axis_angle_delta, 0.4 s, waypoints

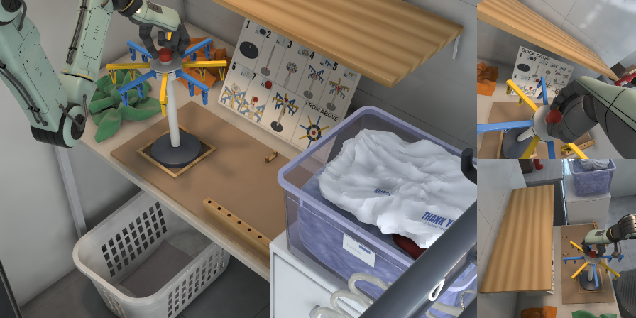R 474 268 353, 0 1 -100, 98 -22 0, 27, tips 19 32 148, 31 78 150, 8 79 149, -14 51 68. Camera 22 -1264 1437, 28 68 -68, 91 -41 -3

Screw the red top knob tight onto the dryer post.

position: 0.0 0.0 0.1; rotation: -0.06 0.00 -1.00 11.0; gripper: 3.0; thumb: 0.0 -0.2 0.0; index: 0.0 0.2 0.0; middle: 0.0 0.2 0.0; ring: 0.0 0.0 0.1
